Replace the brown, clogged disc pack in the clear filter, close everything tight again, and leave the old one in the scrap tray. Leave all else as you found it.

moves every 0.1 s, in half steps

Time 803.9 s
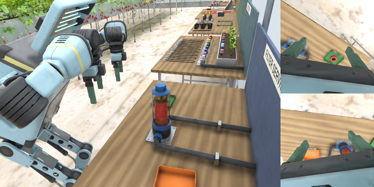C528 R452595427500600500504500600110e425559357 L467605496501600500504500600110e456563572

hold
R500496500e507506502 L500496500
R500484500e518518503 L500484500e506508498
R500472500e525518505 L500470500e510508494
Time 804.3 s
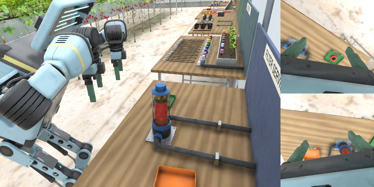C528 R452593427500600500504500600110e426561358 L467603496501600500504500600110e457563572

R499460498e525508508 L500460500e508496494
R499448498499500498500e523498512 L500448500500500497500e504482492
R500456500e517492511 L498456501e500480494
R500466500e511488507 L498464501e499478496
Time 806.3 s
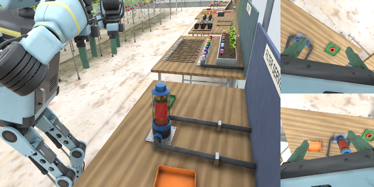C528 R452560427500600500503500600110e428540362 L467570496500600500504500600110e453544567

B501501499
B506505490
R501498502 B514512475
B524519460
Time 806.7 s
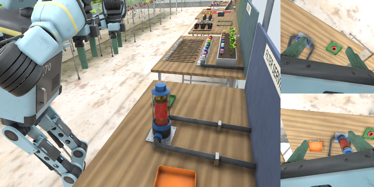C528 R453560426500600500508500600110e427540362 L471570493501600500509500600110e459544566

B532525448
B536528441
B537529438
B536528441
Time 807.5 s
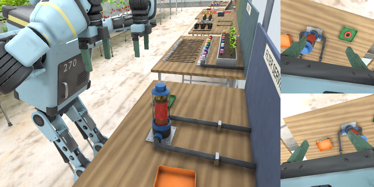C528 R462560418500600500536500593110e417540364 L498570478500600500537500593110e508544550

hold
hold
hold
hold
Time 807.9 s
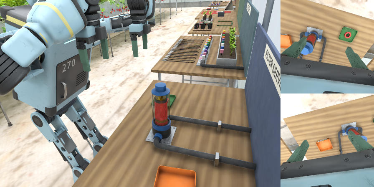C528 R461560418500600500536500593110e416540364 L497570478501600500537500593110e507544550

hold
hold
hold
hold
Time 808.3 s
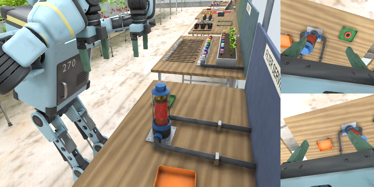C528 R461560418500600500536500593110e417540364 L497570478501600500537500593110e507544550

hold
R509508492e492496496 L505502493500520500500e498484501
R519520482e485490494 L507504486500546500500e496466501
R530534467e478488492 L512504480500572500500e495472494
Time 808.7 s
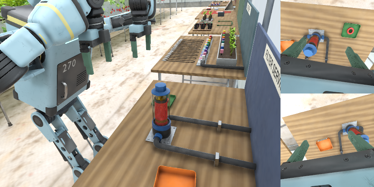C528 R464563416500600500536500593110e415539364 L498571476501600500557500582110e507540550

R540546458e477488491 L516506473498590501500e497494481
R548554452e479486494 L518508469498600501500e499510474
R553558448e492500496 L518512469500604500500e499512467
R553554445e504516499 L520506470500606500500
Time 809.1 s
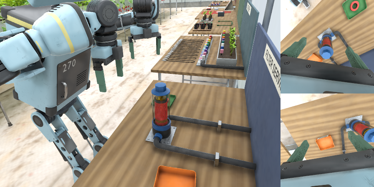C528 R474575405499600500536500593110e412537363 L502572470500600500598500521110e507541545

R553558445e510526499 L520508470500606500500
R551558446 L518508469499606498500
R550556450 L518508469499606498500
R542546460 L520510470500606500500
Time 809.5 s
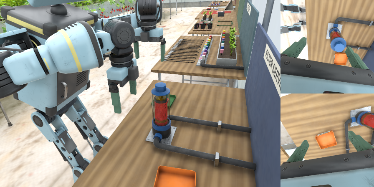C528 R485587394500600501536500593110e414543363 L506574463500600500583500445110e506543538

R530532470 L520512470500606500500e494502471
R517518483 L517514470500606500500e492484478
L517514470498604501500e492484478
L518514472497602500500e492498475
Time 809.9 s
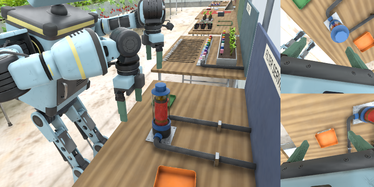C528 R489590391500600500536500593110e416545363 L510577457499600501520501402110e504541532

R500500500 L518522472497602500500e494510474
L518524469499604498500e491512471
L518534469500604500500e491516468
L517532470500600500500e490514472
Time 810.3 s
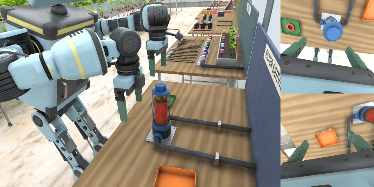C528 R489590391500600500536500593110e416545363 L514583450500600501446500416110e502544526

L513530478500580500500e492514478
L510520487499554498500
L505514493497528500500
hold
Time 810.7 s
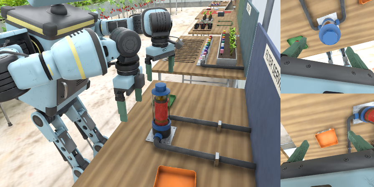C528 R489590391500600500536500593110e416545363 L516587447500600500421500439110e501547522

L500498500500500500500
L500498500
hold
R500500500500500500460 L500502500500502500460
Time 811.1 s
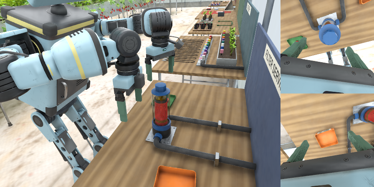C528 R489590391500600500536500593110e416545363 L516587447500600500421500439110e501546522

R500500500500500500460 L500510497500514500460
R500500500500500500460 L499522493500526500460
L498540488500540500472
L498554486500546500500
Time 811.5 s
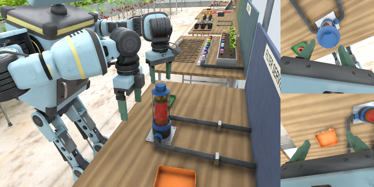C528 R489590391500600500536500593093e416545363 L516593445500600500409500459064e501549521

R500500500500500500460 L499552490500532500500
R500498500500500500460 L500538497
R500498500500500500460 L498518501
R500500500500500500473 L498506501
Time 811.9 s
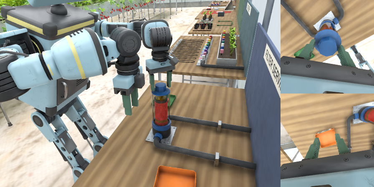C528 R489590391500600500536500593036e416545363 L515600445500600500405500468064e501554520

hold
hold
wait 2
L500500500500500500460
L500500500500500500460
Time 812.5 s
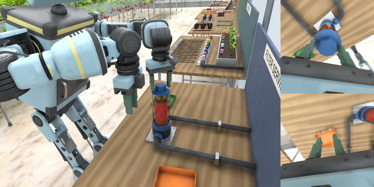C528 R489590391500600500536500593030e416545363 L515600445500600500405500468059e501554520

L500500500500500500460
L501500502500500500460
L500500500500500500490
L500500500500500500490
L500500500500474500490
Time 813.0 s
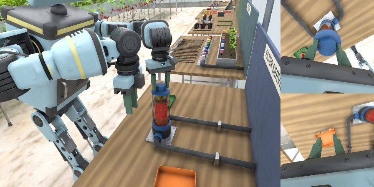C528 R489590391500600500536500593030e416545363 L515600445500600500405500468048e501554520

L500500500500430500500e500494500
L500498500502396499500
L500498500502384499500
L500498500502384499500
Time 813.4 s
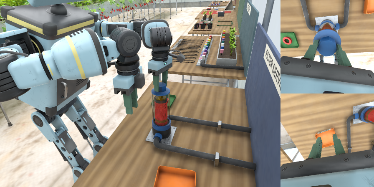C528 R489590391500600500536500593030e416545363 L515600445500600500445500417048e501554520

L500498500502384499500e500498500
L500498500502386499500
L500498500502386499500
L500498500502386499500
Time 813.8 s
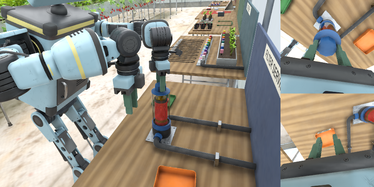C528 R489590391500600500536500593030e416545363 L515600445500600499527499404048e501554521

R500500500 L500498500503386500500e498496494
L502498499503386500500
L500498497503386500500
L500498497503386500500
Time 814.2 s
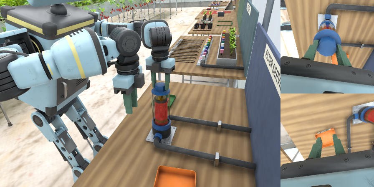C528 R489590391500600500536500593030e416545364 L515600445501600499590499457048e501555521

L500498497501386502500e499498496
L500498497500386500500
L502498499500386500500
L502498499500386500500
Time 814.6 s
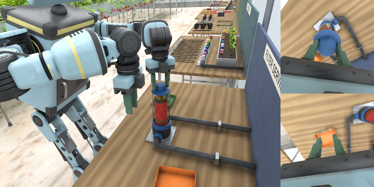C528 R489590391500600500536500593030e416545363 L515600445500600500592500540048e500556520

L503498497500386500500e499500498
L503498497500386500500
L503498497499386498500
L503500497500384497500
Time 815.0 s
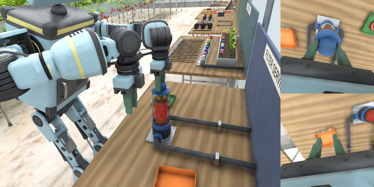C528 R489590391500600500536500593030e416545363 L515600445499600500531500595048e500557520

L503500497502384499500e498500501
L503500500502386499500
L503500500502386499500
L503500500502386499500
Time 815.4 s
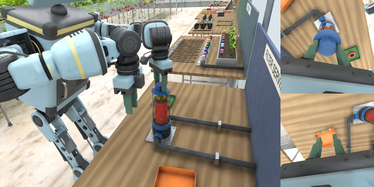C528 R489590391500600500536500593030e416545363 L515599445500600499448501585048e500558520

L503500500502386499500e499500493
L503500500503386500500
L503500500503400500500
L503500500503442500500
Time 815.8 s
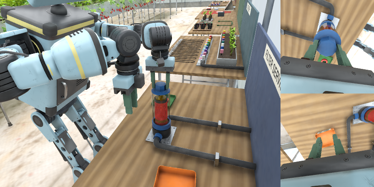C528 R489590391500600500536500593030e416545363 L515599444500600499402500521048e500559520

hold
hold
L501500502500500500516
hold
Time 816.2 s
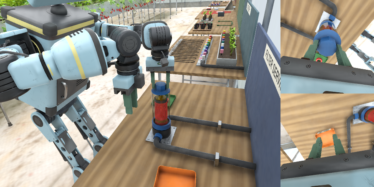C528 R489590391500600500536500593030e416545363 L515599445500600500401500513053e500559520

hold
L500500500
hold
L500500500500536500500
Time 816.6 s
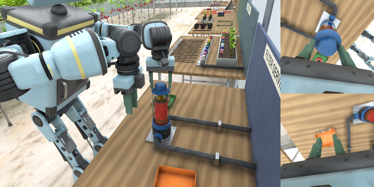C528 R489590391500600500536500593030e416545363 L515599445500600500401500516064e500559520

L500500500500584500500e502490499
L500500500500610500500
L500498500501614502500
L500500500500614503500
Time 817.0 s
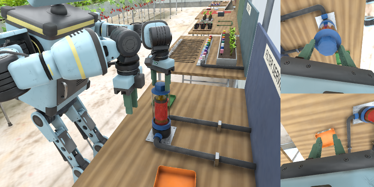C528 R489590391500600500536500593030e416545363 L515599445500600500443500582064e500558520

L502500499498614501500e501492502
L500502500498614501500
L498500501500614500500
L500500500500614500500
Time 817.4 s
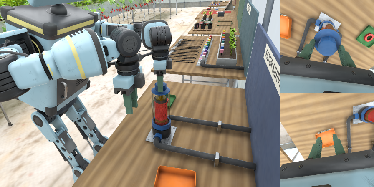C528 R489590391500600500536500593030e416545363 L515599445500600500524500597064e500557520

L502500499500614500500e500490500
L500500500500612500500
L500498500498612501500
L500500500500614503500
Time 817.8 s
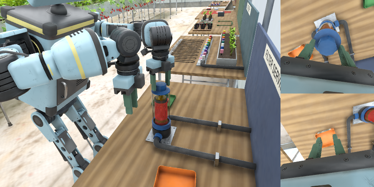C528 R489590391500600500536500593030e416545363 L516599445500600499589501546064e500555520

L500500500500614500500e502492499
L499500498500614500500
L500500500500614500500
L500500500500614500500
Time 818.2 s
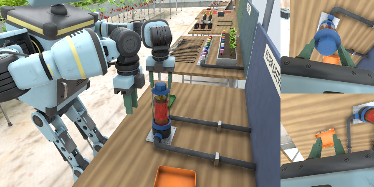C528 R489590391500600500536500593030e416545363 L515599444500600500593500463064e500555520

L500500500500614500500e500494500
L500500500498614501500
L500498500498612501500
L500500500500612500500
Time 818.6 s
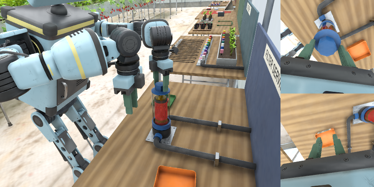C528 R489590391500600500536500593030e416545363 L515599445500600500534500406064e501554520

L500500500500614500500e500492500
L500500500500614500500
L500500500500614500500
L500502500498614501500
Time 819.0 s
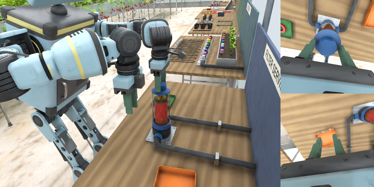C528 R489590391500600500536500593030e416545363 L515599445500600500451500413064e501553520

L500500500498614501500e501494502
L500498500500614500500
L500498500500588500500
L500502500500542500500
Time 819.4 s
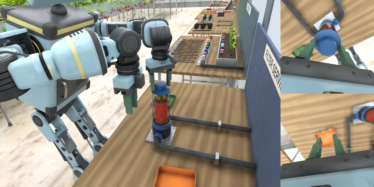C528 R489590391500600500536500593030e416545363 L515599444500600500406500466064e501553520

hold
hold
L500500500500500500460
L500500500500500500460
L500500500500500500460
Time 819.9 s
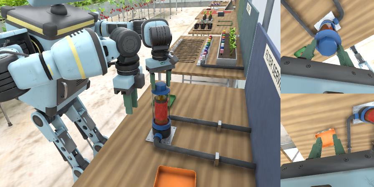C528 R489590391500600500536500593030e416545363 L515599445501600500406500467051e501553520

L500500500500500500460
L501500502500492500490
L501500502500452500490
L501500502500410500490
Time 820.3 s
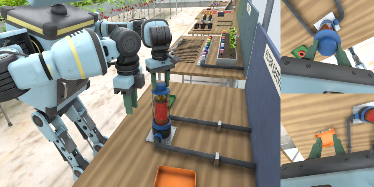C528 R489590391500600500536500593030e416545363 L515599444500600500411500453048e501553520

L500500500500390500500e500496497
L500500500500386500500
L500500500502386499500
L500500500502386499500
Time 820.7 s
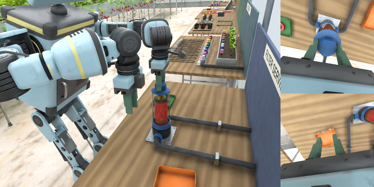C528 R489590391500600500536500593030e416545363 L515599445500600500475500403048e501553520

L500500500502386499500e499498498
L500500500502386499500
L500500500503386500500
L499500498501388502500
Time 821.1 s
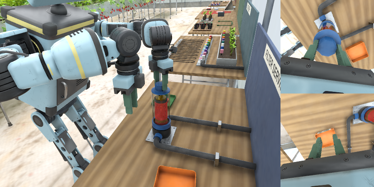C528 R489590391500600500536500593030e416545363 L515599445500600500557500418048e501554521

L500500497501388502500e499498496
L500500497501386502500
L500500497500386500500
L500500497500386500500
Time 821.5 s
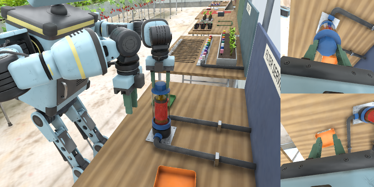C528 R489590391500600500536500593030e416545363 L515599445500600500599500488048e501554520

L500500497500386500500e499500496
L502500496500386500500
L503500497500386500500
L503500497502386499500
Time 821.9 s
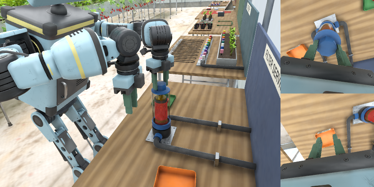C528 R489590391500600500536500593030e416545363 L515599445499600500574500567048e500555520

L503500497500386497500e500498500
L503500497500386497500
L503500497502386499500
L504500499502386499500
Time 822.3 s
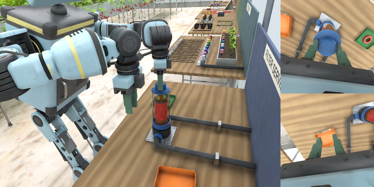C528 R489590391500600500536500593030e416545363 L515598445499600499499501600048e500556520

L504500499503386497500e499500496
L504500499503386497500
L503500500503384500500
L503500500503382500500e497502497
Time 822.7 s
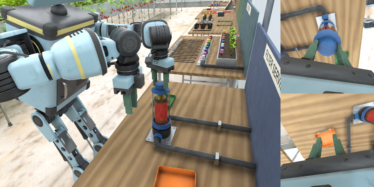C528 R489590391500600500536500593030e416545363 L515598444500600499424501565048e500557520

L503500500503386500500
L503500500501422502500
L503500500500468500500
L501500502500492500500
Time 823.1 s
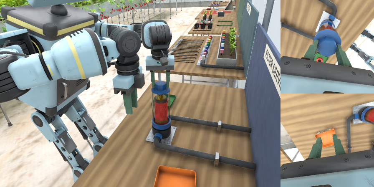C528 R489590391500600500536500593030e416545363 L515598444500600500401500513048e500558519

hold
hold
L501500502500500500516
hold
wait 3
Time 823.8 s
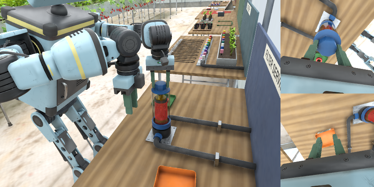C528 R489590391500600500536500593030e416545363 L515598445501600500401501512053e500558520

hold
hold
hold
L499500498500504500500
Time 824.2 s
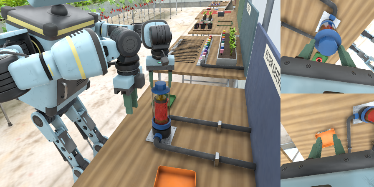C528 R489590391500600500536500593030e416545363 L515598445500600500401500513064e500558520

L500500500500540500500
L500500500500584500500
L500500500500606503500e501482502
L500500500500612503500e501470504
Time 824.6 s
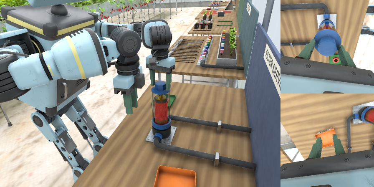C528 R489590391500600500536500593030e416545363 L515598445500600500427500568064e500556520

L502498499498614501500
L500500500500614500500
L500502500500614500500e501496502
L499500498498614501500
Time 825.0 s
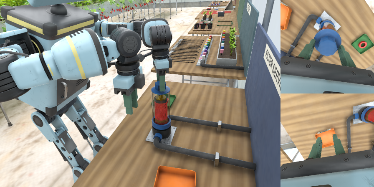C528 R489590391500600500536500593030e416545363 L515598445500600500503500600064e500554520

L500498500498614501500
L500500500500614500500
L500500500500614500500e500494500
L500500500500614500500
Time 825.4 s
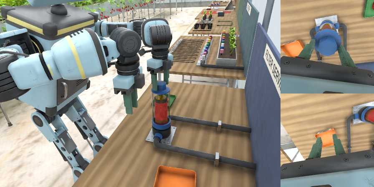C528 R489590391500600500536500593030e416545363 L515598445500600500578500563064e501553520

L502500499500614500500
L500500500500614500500
L500500500498614501500e500494500
L500500500501614502500
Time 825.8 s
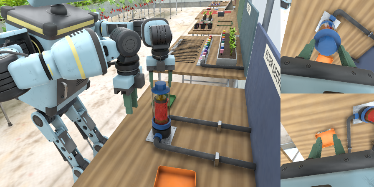C528 R489590391500600500536500593030e416545363 L516598445500600500599500483064e501553520

L500500500500612500500
L498502501500614500500
L500500500498614501500e501494502
L500500500498614501500
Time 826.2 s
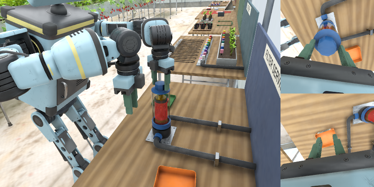C528 R489590391500600500536500593030e416545364 L515598444500600500552500415064e500552520

L500500500500610500500
L500500500500576500500
L500500500500530500500
hold
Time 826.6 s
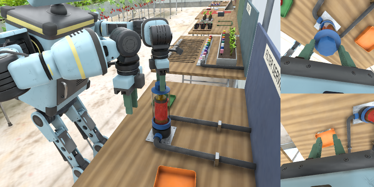C528 R489590391500600500536500593030e416545364 L515598445500600500510500401064e500552520

L500500500500500500500
hold
L500500500500500500460
L500500500500500500460
L500500500500500500460
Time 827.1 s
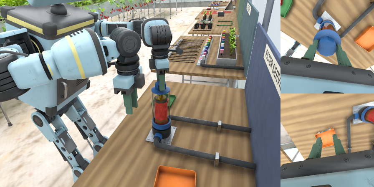C528 R489590391500600500536500593030e416545364 L515598445500600500510500400048e500552520

L500500500500500500460
L502500499500496500490
L502500499500460500490
L500498500500416500490e502496499
